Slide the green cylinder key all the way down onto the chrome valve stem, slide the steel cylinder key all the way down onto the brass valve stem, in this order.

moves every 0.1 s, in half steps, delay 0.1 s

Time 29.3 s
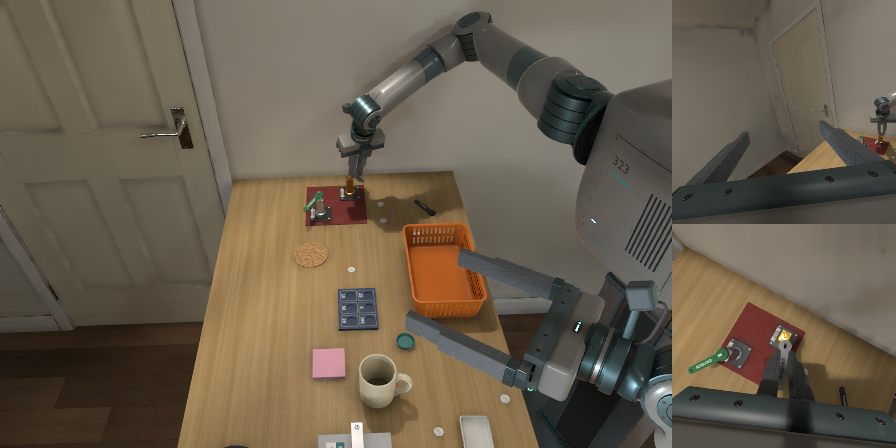C542 R507739564489595529594500535014e587638573 L527624353419507558559511580128e613688276

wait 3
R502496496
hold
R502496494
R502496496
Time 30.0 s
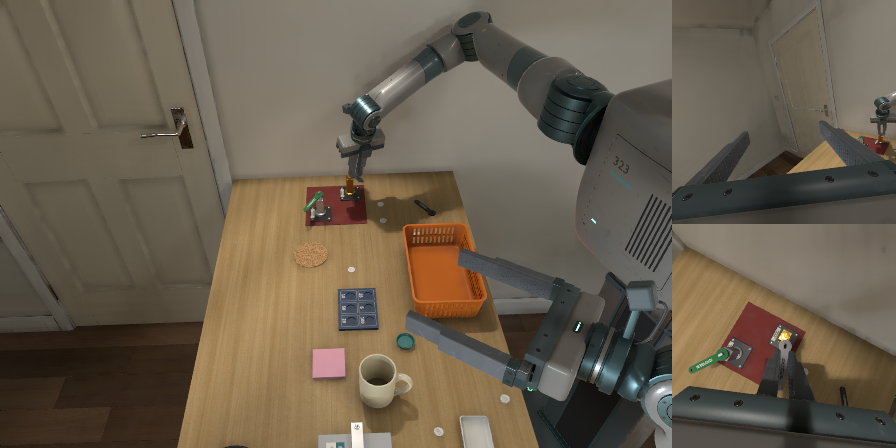C542 R507739564489595529594500535014e586638573 L527624353419507558559511580128e613688276

hold
hold
R502498502504500502500
R499498508510500503500
R495502518520500507500
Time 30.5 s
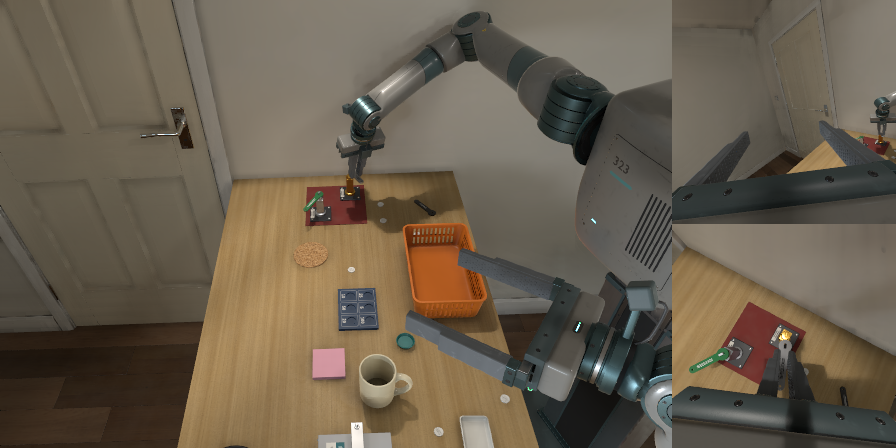C542 R507739564488595530593500535014e586638572 L527624353419507558559511580128e613688276

R492504524527500510500
R492508526529500510500
R493508522527500510500
R495506514
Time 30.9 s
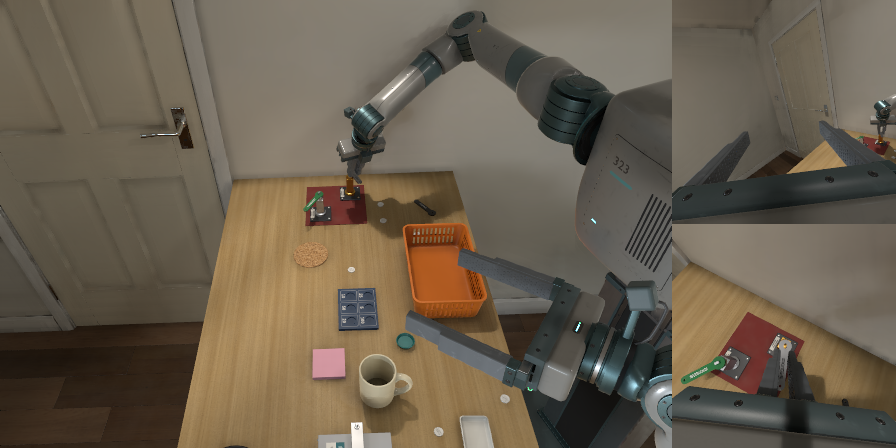C542 R505741568484589543594500535014e582638571 L527624353419507558559511580128e613688276

R499504508510500505500
hold
R502500500
hold
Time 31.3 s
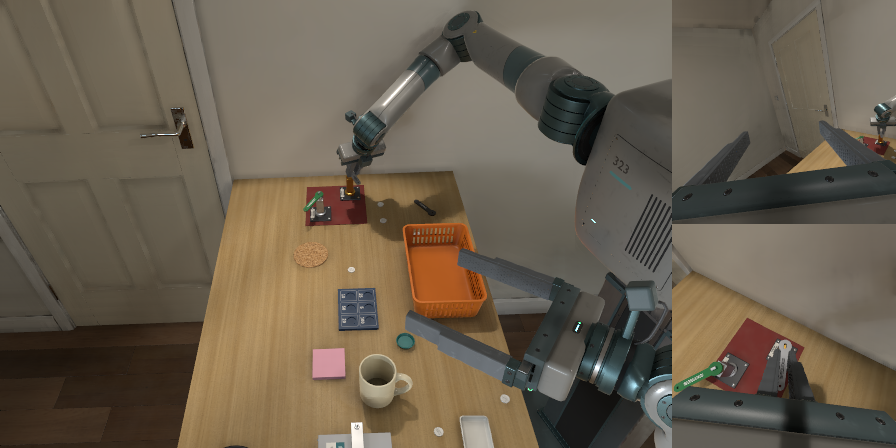C542 R505741569482587547594500535014e581638571 L527624353419507558559511580128e613688276

hold
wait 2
R502496500502500500500
R502498500
R502500500
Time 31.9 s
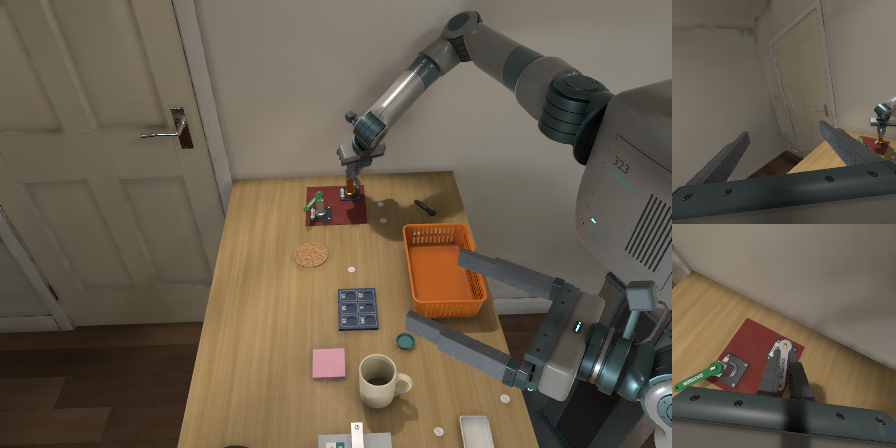C542 R505742569482586547594500535014e580638571 L527624353419507558559511580128e613688276

R504502498
R504506498
R504508498
R502512500
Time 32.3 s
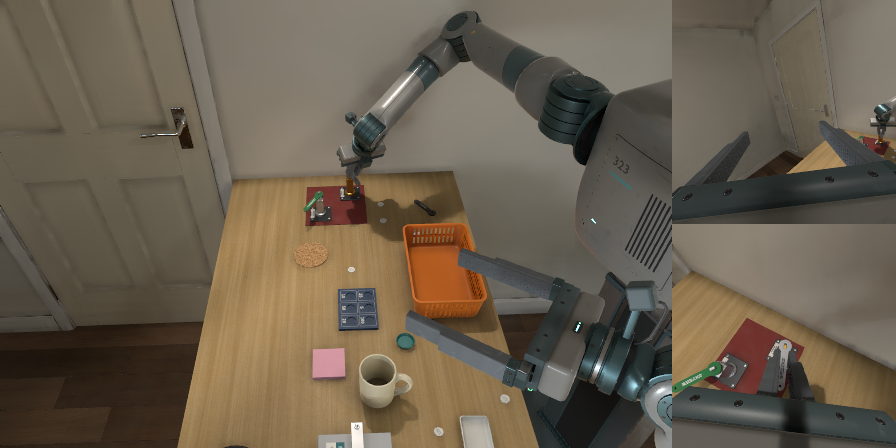C542 R505743569482586547594500535014e579638571 L527624353419507558559511580128e613688276

R502514500e478494495
R502514500e480492495
R502510498e480492495
R502506498
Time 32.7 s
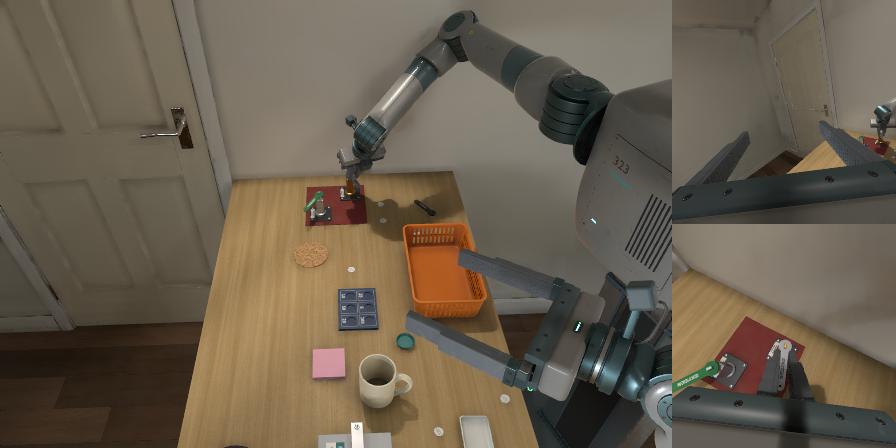C542 R505745569482586547593500535014e577637570 L527624353419507558559511580128e613688276

hold
hold
hold
hold
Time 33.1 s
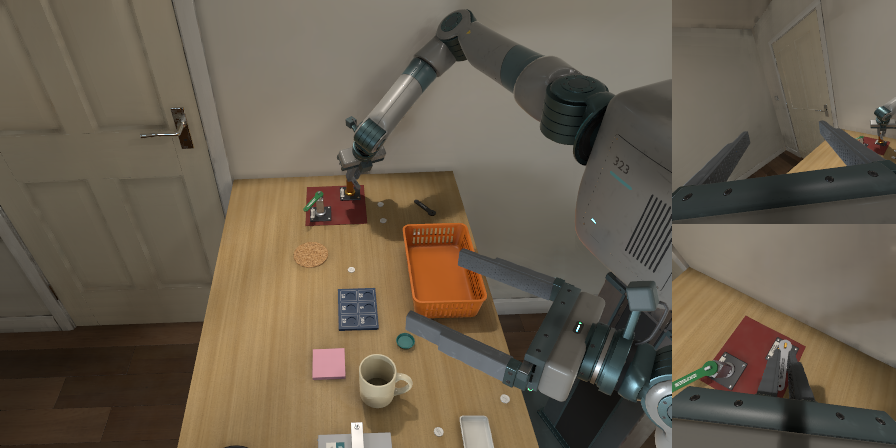C542 R505746569482586548593500535014e576636570 L527624353419507558559511580128e613688276

R502500498498500500522
hold
hold
R502496500500500500500
R502492500
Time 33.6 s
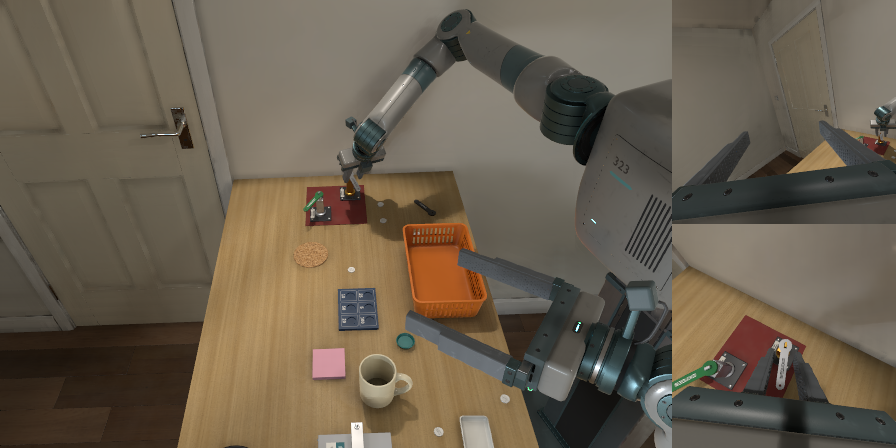C542 R505746569482586547593500536036e576636570 L527624353419507558559511580128e613688276

R502486500
R504476498
R504462498
R506444494498498502500
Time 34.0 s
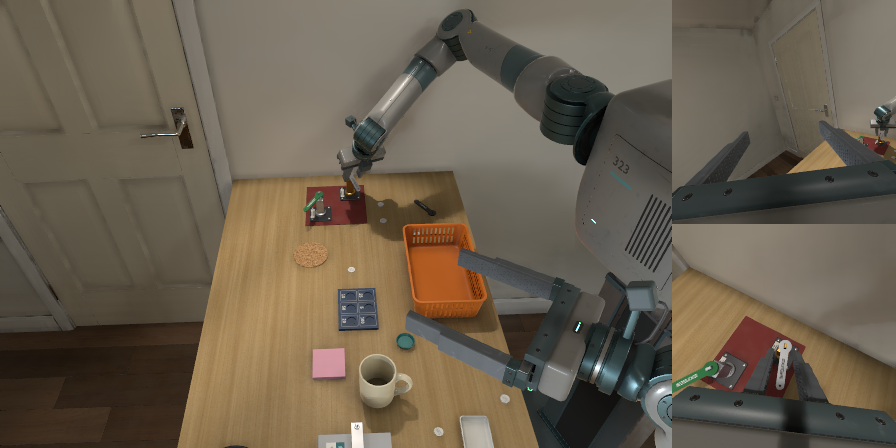C542 R505744569482586547593500535036e578636570 L527624353419507558559511580128e613688276

R511424491496498504500
R519410481492496505500
R528404472488494507500e589498520
R535408462486492507500e591502518
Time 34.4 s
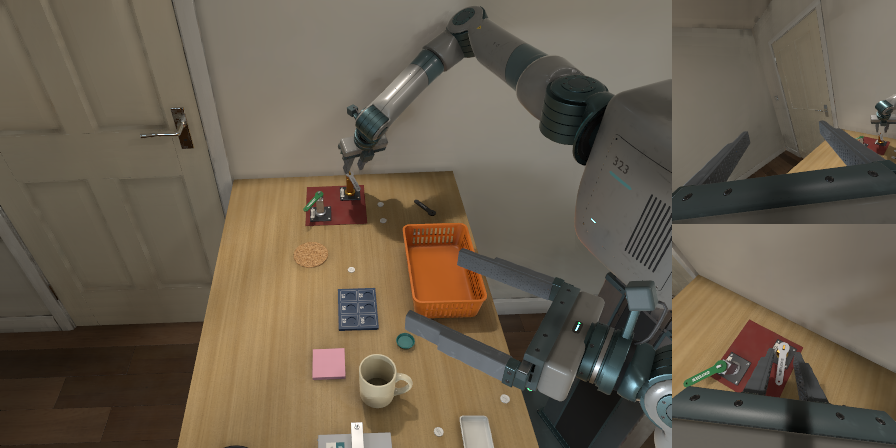C542 R506733567480587545593502537036e588635573 L527624353419507558559511580128e613688276

R539420458483492509500e591508514
R535436462486492507500e572506509
R528454470490494505500e552504505
R519472479492496503500e530500502
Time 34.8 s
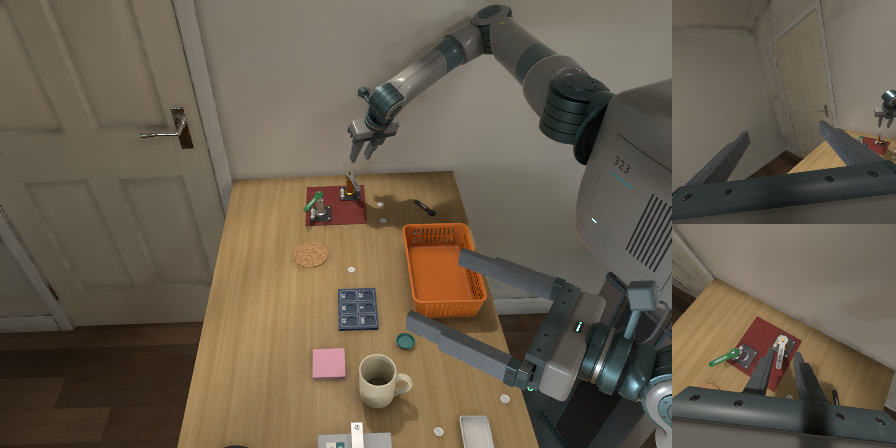C542 R512721561475590536591509540036e601635575 L527624353419507558559511580128e613688276

R513484487
hold
R504496496
hold
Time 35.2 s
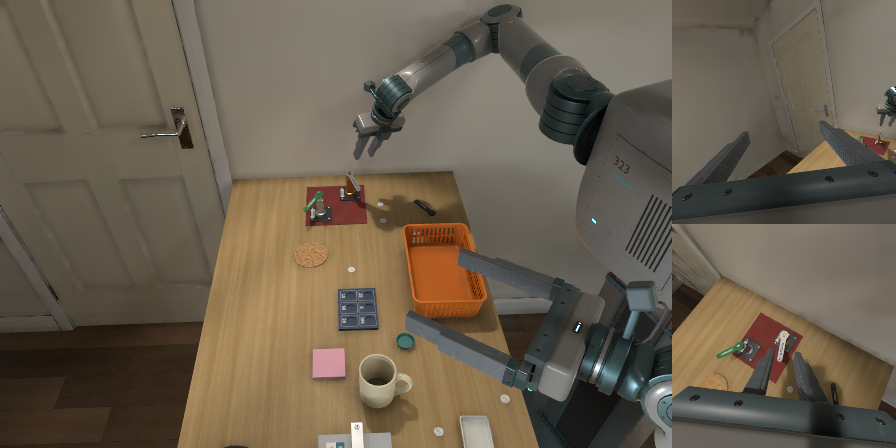C542 R513719559473590534590512541036e604635575 L527624353419507558559511580128e613688276

hold
hold
hold
hold
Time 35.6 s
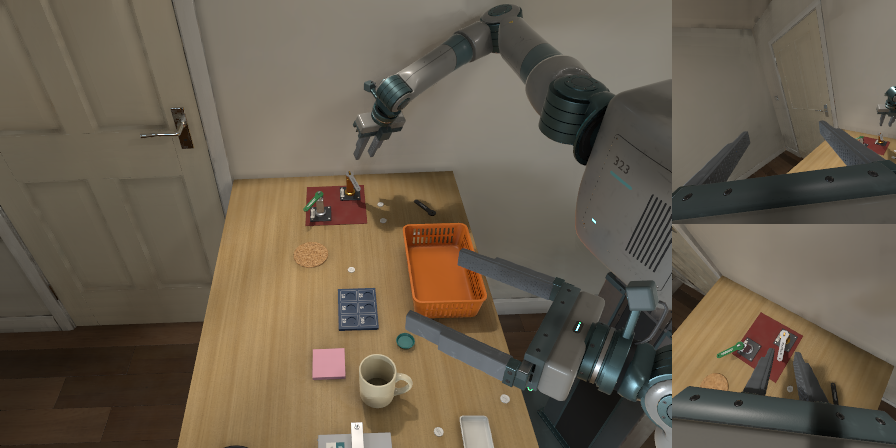C542 R513719559473590533590512541036e604635575 L527624353419507558559511580128e613688276

hold
hold
hold
hold
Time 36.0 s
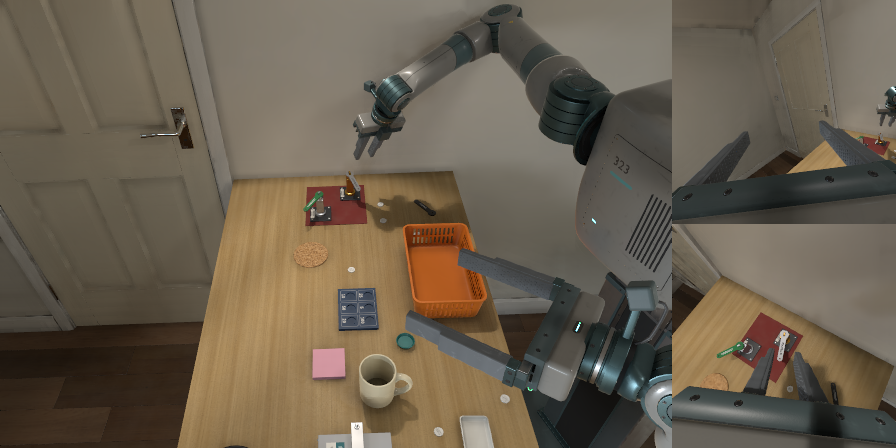C542 R513719559473590534590512541036e604635575 L527624353419507558559511580128e613688276

done
